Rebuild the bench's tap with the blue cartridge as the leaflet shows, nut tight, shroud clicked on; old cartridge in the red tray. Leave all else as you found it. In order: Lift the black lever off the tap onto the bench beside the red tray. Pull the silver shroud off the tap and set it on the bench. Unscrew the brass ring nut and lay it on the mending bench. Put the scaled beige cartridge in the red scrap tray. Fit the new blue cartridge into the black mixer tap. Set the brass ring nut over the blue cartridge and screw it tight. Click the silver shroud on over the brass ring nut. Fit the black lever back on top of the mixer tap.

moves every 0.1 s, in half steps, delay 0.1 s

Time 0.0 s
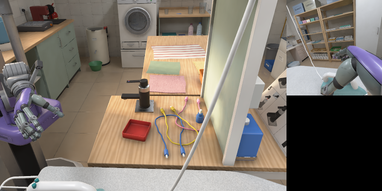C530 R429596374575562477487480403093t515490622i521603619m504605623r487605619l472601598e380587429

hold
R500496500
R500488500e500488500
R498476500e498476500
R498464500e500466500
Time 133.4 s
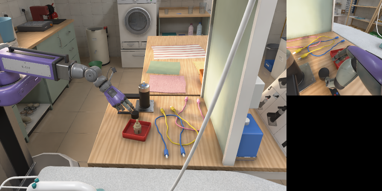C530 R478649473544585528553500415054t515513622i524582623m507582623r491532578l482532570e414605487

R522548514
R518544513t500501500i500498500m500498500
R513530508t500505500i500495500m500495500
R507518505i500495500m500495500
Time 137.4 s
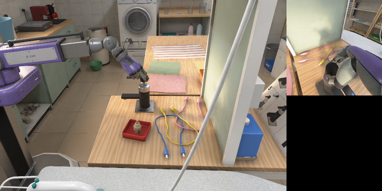C530 R496621500544586527551501414035t515520622i524570623m507570623r492529565l483531556e432582508

R498498498499500504500
R498498498497500508500
R498498500494500511500
R500500500494500509500
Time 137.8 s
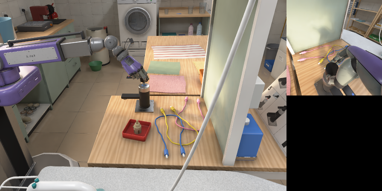C530 R496621499540588526551502414035t515520622i524570623m507570623r492529565l483531556e433581509

R500506500495500507500
R498512498
R498516498
R498518498
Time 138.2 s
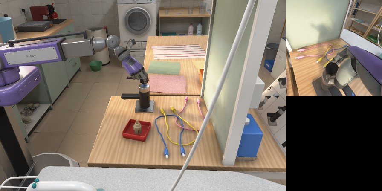C530 R497623499536590523551501414035t515520622i524570623m507570623r492529565l483531556e436581510

R498518500
R498514500
R498508498
R498504498
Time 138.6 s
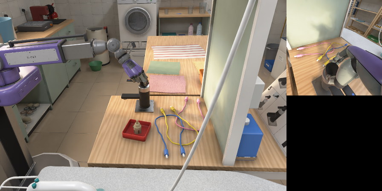C530 R496627499536590523551501414035t515520622i524570623m506570623r492529565l483531556e436585510

hold
hold
R498500498500498500500t500509498i499496499m500496499r500500499
R498498498t499500500i499500500m499500500r500499500l499500500
Rt500499500i500501500m500501500r500500499l500500499
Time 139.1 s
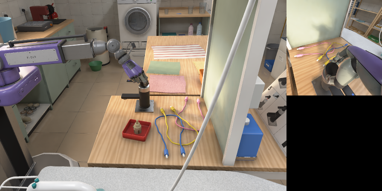C530 R496627499536590523552501414036t515519622i524570623m507570623r492529565l483531556e436585510

Rr500500499l501500500
Rt501500500i500501500m501501500r500501500l501500500
Rt500499500i500501500m500501500
R498498500t500496500i500505500m500506500r500500501l500500501
Rt500492500i500510500m500510500r500500505l500499505
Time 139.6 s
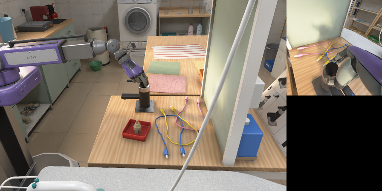C530 R496627499536590523552501414040t516517622i523572623m507572623r492529565l483531556e436585510

Rt500494500i500510500m500509500r500499506l500500507
Rt499498500i500506500r499502509l500500508
Rt499502500l499502508
R496494497r499502505
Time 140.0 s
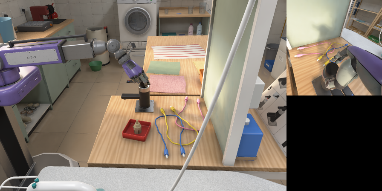C530 R496627499536590523552501414056t515511622i524582623m507582623r492529571l483530562e436585510

R493486495r500501503l500501505
R487470492r500501502l500501504
R482450489l500501502
R476432484l500501502
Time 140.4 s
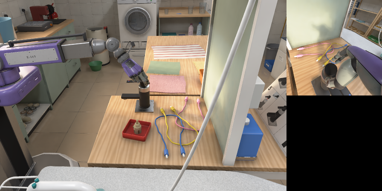C530 R495625499536590523552501414054t515513622i524582623m507582623r491531577l482532569e435583509

R471418479
R471416481
R472424483
R480444487
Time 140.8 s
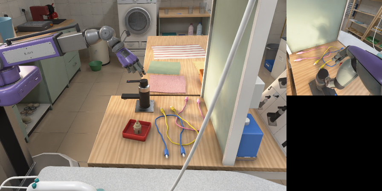C530 R490609495536590523552501414054t515513622i524582623m507582623r491532578l482532570e430570506

R485462490
R491478493
hold
hold
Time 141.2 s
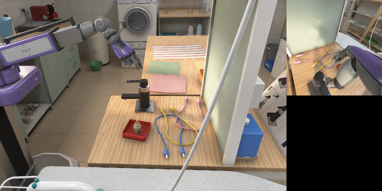C530 R487600493536590523552501414054t515513622i524582623m507582623r491532578l482532570e427563505

hold
hold
R498498500
hold
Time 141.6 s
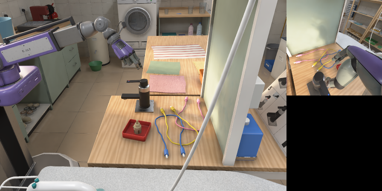C530 R487600493536590523552501414054t515513622i524582623m507582623r491532578l482532570e427563505

hold
hold
hold
hold
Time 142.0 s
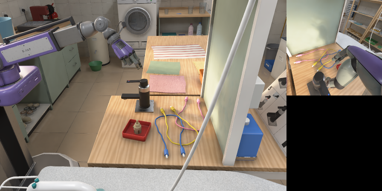C530 R487600493536590523552501414054t515513622i524582623m507582623r491532578l482532570e427563505

done
